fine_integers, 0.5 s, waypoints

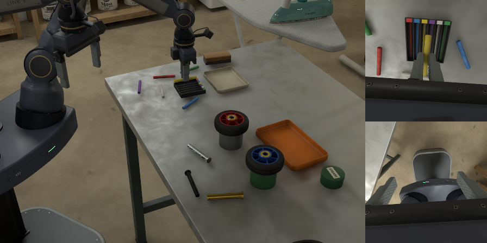R 376 43 296, 0 0 -100, 0 -100 0, 110. L 395 506 57, -1 0 -100, 75 -66 0, 9. Camera 1184 -757 914, -44 69 -57, 85 52 -2
37552,4287,29641,31410,-14,-55,11000,39537,50621,5724,28595,12990,-118,864

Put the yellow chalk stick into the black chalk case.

37529,4235,29608,31416,-15,-47,11000,39703,52056,3794,28612,13025,-47,22
